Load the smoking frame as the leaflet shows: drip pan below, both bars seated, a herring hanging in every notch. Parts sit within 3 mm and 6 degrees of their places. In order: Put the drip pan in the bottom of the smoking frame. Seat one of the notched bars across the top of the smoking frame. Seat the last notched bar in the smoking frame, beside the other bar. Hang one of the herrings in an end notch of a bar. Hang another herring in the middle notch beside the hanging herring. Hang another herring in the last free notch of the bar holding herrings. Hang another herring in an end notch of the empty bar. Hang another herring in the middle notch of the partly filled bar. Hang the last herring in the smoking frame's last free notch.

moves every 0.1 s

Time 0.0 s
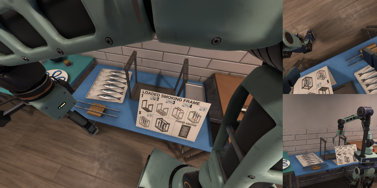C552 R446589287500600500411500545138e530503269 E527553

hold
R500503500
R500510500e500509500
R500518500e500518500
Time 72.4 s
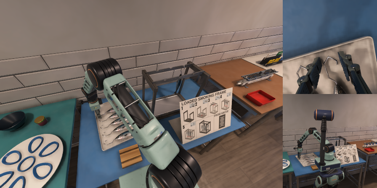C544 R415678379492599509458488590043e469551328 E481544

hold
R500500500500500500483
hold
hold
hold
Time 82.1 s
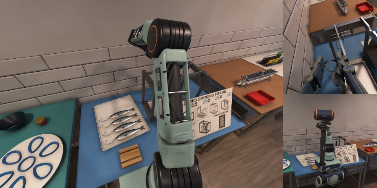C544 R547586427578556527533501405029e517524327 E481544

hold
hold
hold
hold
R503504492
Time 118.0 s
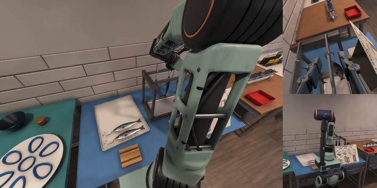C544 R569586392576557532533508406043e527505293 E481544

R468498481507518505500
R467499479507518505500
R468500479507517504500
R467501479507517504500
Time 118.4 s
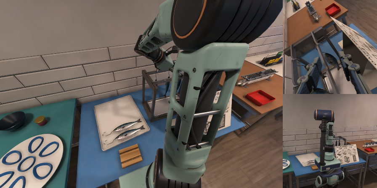C544 R555585383578560518507521402043e523506294 E481544

R466501479507517505500e497503508
R466501479507517505500
R467502478507518504500
R466502479507518504500
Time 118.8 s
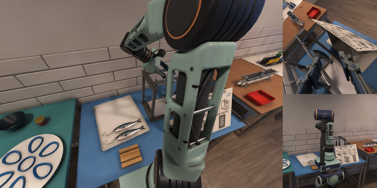C544 R540585374577563505481531407043e521506297 E481544

R466503480507518505500
R466503480507517505500
R466504481507517504500
R465505483507517505500
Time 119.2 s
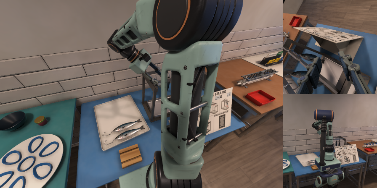C544 R525586365573568494456539419043e518508300 E481544

R465506485507517505500
R466508486507517505500
R466511488507517505500
R468515488507517505500
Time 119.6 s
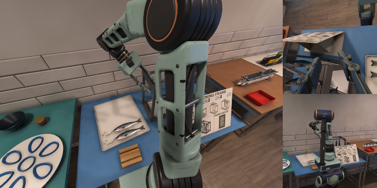C544 R510590358565575484435544438043e514509303 E481544

R469518489508517505500
R471521490508517505500
R473523491507517506500
R474525492507517506500
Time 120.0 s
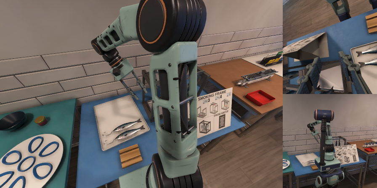C544 R497599354554581478418544463043e512511306 E481544

R474525491507517506500e499503507
R474526491507516505500
R475526492507516505500
R475526492507516506500
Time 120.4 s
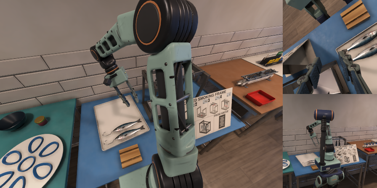C544 R485611350542587475409541489043e510513309 E481544

R475526491508517506500
R476526492508517506500
R475526492507516506500
R475526492507517506500
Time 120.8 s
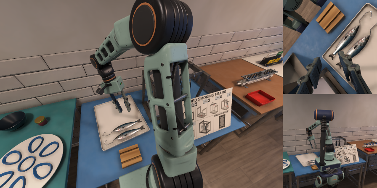C544 R474622347529593476407533517043e508513310 E481544

R475526492508517506500
R475526492508516506500
R475526492507516505500
R475526492507517505500
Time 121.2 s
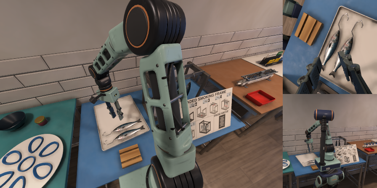C544 R463634343516597481413523544043e505514310 E481544

R475526493508516506500
R475526492508516506500
R476526492507516506500
R476526493507516506500
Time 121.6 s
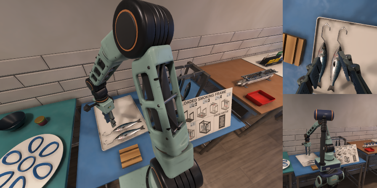C544 R452646340505599490425510566043e500515310 E481544

R476526493508517505500
R477525493508517505500
R478526493508516506500
R480527495507516506500e474509495
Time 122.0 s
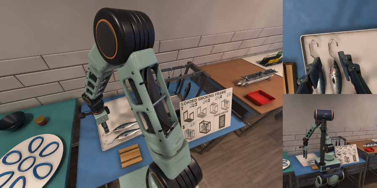C544 R442658337496600502444496583043e490518308 E481544

R483528496506514504500e472512495
R489526499504509503500
R494523500502504502500
R498513501
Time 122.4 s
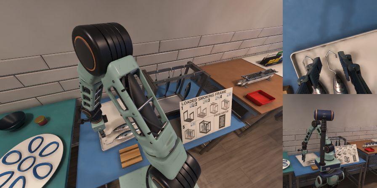C544 R436669336492599509457489590043e479523308 E481544

R500504500501500500500
hold
R500500500
R500501501
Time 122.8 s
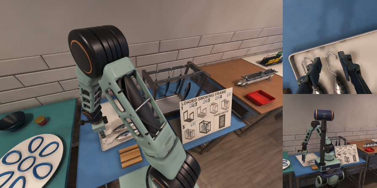C544 R436670336492599510458488590043e478524307 E481544

R499508501
R499516502
R498519502
R498516502
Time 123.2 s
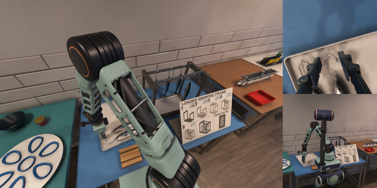C544 R436676337492599509457488590043e474528309 E481544

R499509501
hold
hold
R501500500500500500483
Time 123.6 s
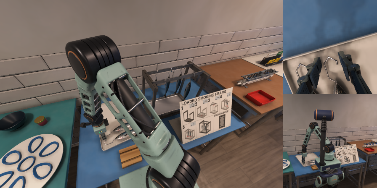C544 R435678337492599510457488590043e473529310 E481544

hold
R500500500
hold
hold
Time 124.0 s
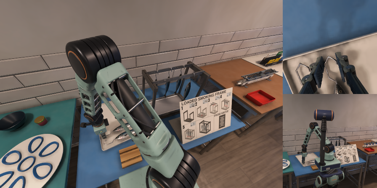C544 R436678337492599509457488590030e473529310 E481544

hold
R500487500497500498496
R499474501495500496500
R499461501494500494500
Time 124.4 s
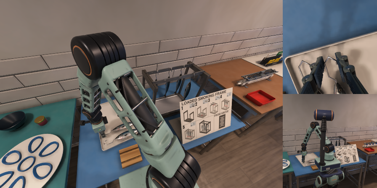C544 R435673337495600506457493590029e477527311 E481544

R500452501494500495500e527481498
R500447501495500498500
R502445501497500502500
R504447501496500507500
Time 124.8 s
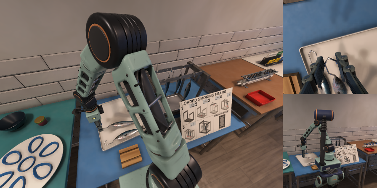C544 R436651337498600499457500590029e490517307 E481544

R505448502494500511500
R506456504492500514500
R505463503491500516500
R505469503491500517500
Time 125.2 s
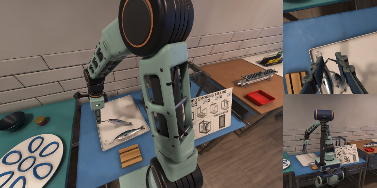C544 R438631338477597489457501590029e507509301 E481544

R505472503492500517500
R505476503492500517500
R505479503492500517500
R505480503491500518500
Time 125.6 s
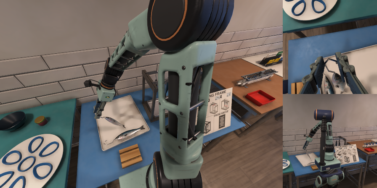C544 R440619339453585478458500591029e517508300 E481544

R504480502492500517500
R504476502492500517500
R504470501492499517500e518503506
R506466500492497515500
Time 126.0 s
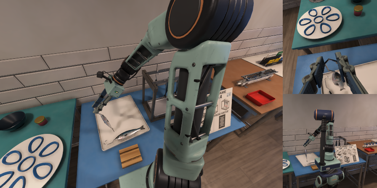C544 R442608340433567468457500590029e525508302 E481544

R510467497493494513500
R520478490496489508500
R530490484498484503500
R536497481499481500500
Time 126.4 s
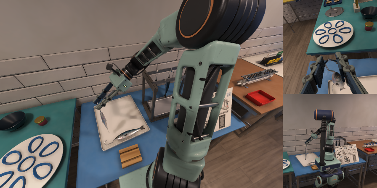C544 R450598336431556454444499583029e529509303 E481544

R539500479500480499500
R540501478500481500500
R542502478500480500500
R542502478500480499500
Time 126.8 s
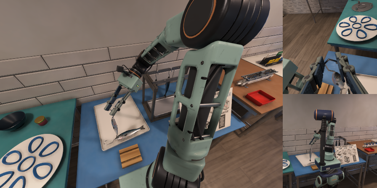C544 R468598327447555436423499564029e531510304 E481544

R542502478500480499500
R543502478500480499500
R543503479500481499500
R543504480500480499500e505500498
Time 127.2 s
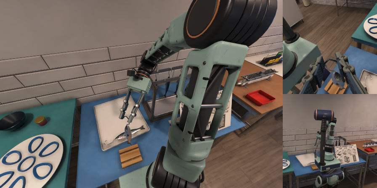C544 R486598317467556424408499539029e532509302 E481544

R543504481500480499500
R544505483500480499500
R543506486500480500500
R543505491500480500500
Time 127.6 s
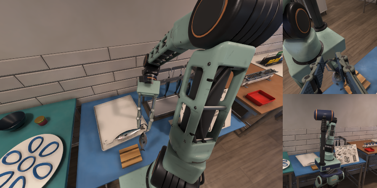C544 R505600310490555417401499511029e534509301 E481544

R543503497500480499500
R543501502500480499500
R543501506501480499500
R544500510501480499500
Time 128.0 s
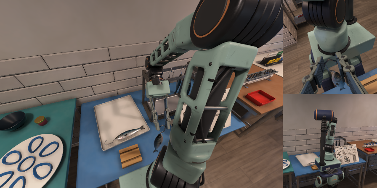C544 R524601310514555418401499483029e535509301 E481544

R545498514500480499500e506501501
R545494517500480499500
R546489518500480500500
R545482519501480500500
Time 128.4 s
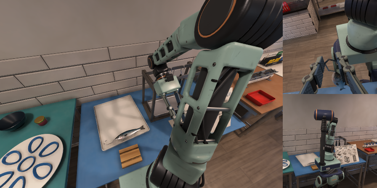C544 R543598316536555425410499456029e536508300 E481544

R545476522501480499500
R542472524501482499500
R538469526500483499500
R535466528500483499500
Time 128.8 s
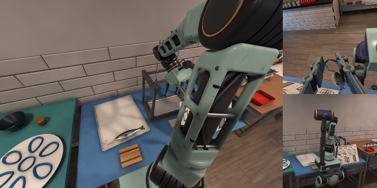C544 R562586326554556437425498434029e534506293 E481544

R531464530501484499500
R527462531501485499500
R524460532500485499500
R519458532500485499500
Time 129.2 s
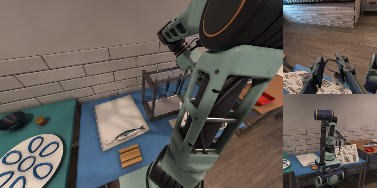C544 R574569339566556451441498419029e533505290 E481544

R515457531501486498500e500499497
R509455531501486498500e500499498
R505455530500485499500e498500499
R498456532500484499500
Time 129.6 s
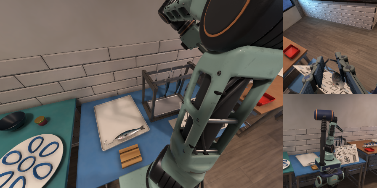C544 R578550353575556466459499409029e532505289 E481544

R493458533500484499500
R488460537500483499500
R485463538501483499500
R482466539501482499500
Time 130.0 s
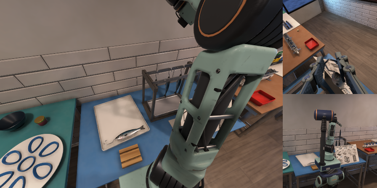C544 R574532368581556485483499401029e532506293 E481544

R479468540500482499500
R478472542500481499500
R477476544501481499500
R477483544501482499500e499507519
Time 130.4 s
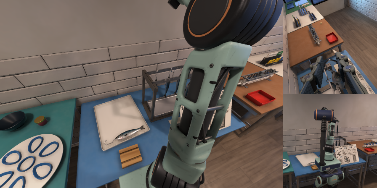C544 R564520386582556508510499401029e531508301 E481544

R478490543501482499500e500508518
R483497535500485500500e499506513
R487499524500490500500
R493499512501495500500
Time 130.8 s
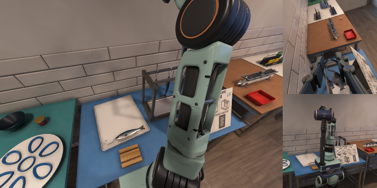C544 R556517401579556525531499405029e530511308 E481544

hold
hold
hold
hold
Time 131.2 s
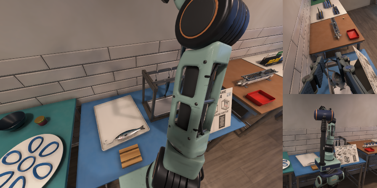C544 R556517402578556527533500405029e530511308 E481544

R500512500500499500500
R500526500
R501539500500498500500
R500549500500498501500
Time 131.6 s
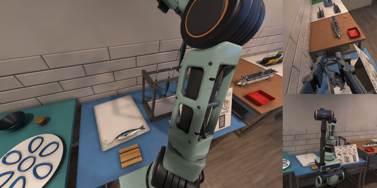C544 R556527403578555529534500406029e532509303 E481544

R500553499500498502500e507495488
R500554499499498502500
R500553499499498502500
R499553500
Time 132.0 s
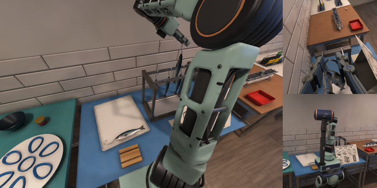C544 R556552402576556531537500407029e534508298 E481544

R499550499500499501500
R500550500e507505508
R500549500499499501500e509507512
R500547500e508508514
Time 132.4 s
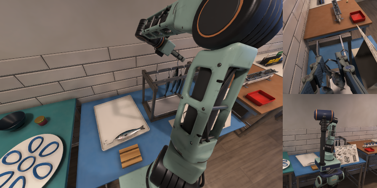C544 R556574402576557532538501408029e536509302 E481544

R499537500e506507513
R499526499
R499513500
hold
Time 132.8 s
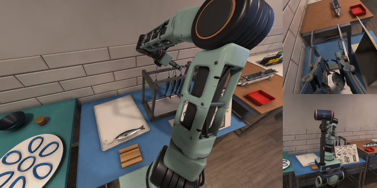C544 R556586402576557532539500408029e538512307 E481544

R500500500
hold
R501500498
R503503493
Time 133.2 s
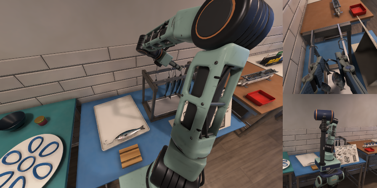C544 R556586402575557532539500408029e538512306 E481544

R505506487
R506508484
R506509483
R505511485
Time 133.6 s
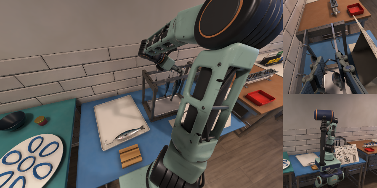C544 R559590396575557532539501408029e537509301 E481544

R503513489
R502514494
R501514497
R500513499
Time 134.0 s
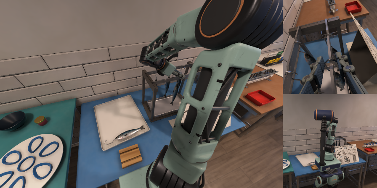C544 R560596392575557532539501408029e537509301 E481544

R499512500
R499508500e505504508
R500503500500500499514
R500501500500500500500
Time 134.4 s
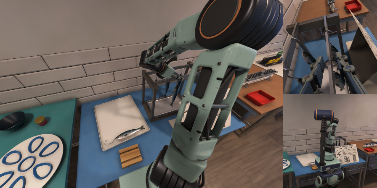C544 R560599392576557532538500408030e539511304 E481544

hold
hold
hold
hold
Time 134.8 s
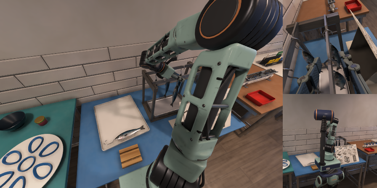C544 R560599392576557532539500408043e539511304 E481544

R494490497
R486480494
R479473490501502500500
R477472488502504501500
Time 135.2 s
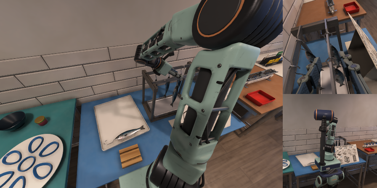C544 R553590389576557531537502407043e535508300 E481544

R479479486504509502500
R483490483506514503500
R485496482507516504500
R485497480508517504500
